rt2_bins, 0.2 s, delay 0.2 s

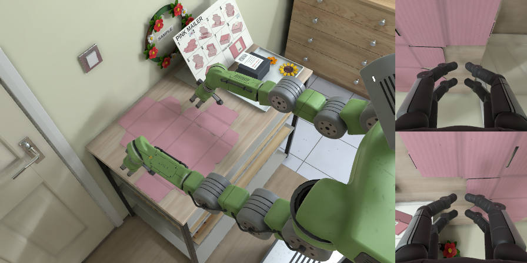R 786 -193 53, 45 2 -89, 0 100 2, 14, tips 18 -15 147, 18 15 146, -18 15 147, -18 -15 147. L 785 227 54, 44 0 -90, 0 100 0, 13, tips 18 15 147, 18 -14 146, -18 -15 146, -18 15 146. Base. Camera 71 533 1265, 41 -40 -82, -77 -63 -8

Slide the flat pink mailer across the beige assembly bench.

0 128 128 128 128 129 128 227 128 128 128 128 128 128 128 128 128 128 128 128 128 128 128 128 128 128 228 128 128 128 128 128 128 128 128 128 128 128 128 128 128 128
